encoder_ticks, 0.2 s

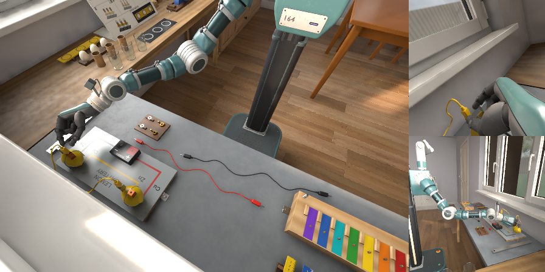R joints 31 26 17 57 29 -24 50, 726 -507 125, 84 29 -47, 37 -92 9, 6, tips 17 33 124, 17 61 125, 7 45 63, -10 42 56, -22 41 51. Torso joints 660. Base. Camera 829 16 636, -51 -24 -83, -44 90 1
2400,2339,2242,2697,2377,1773,2617,6,17,33,124,17,61,125,7,45,63,-10,42,56,-22,41,51,660,0,0,2048

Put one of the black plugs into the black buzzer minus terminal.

2327,2351,2271,2807,2392,1726,2634,16,16,25,124,16,68,125,7,44,67,-10,40,62,-22,40,55,660,0,0,2047
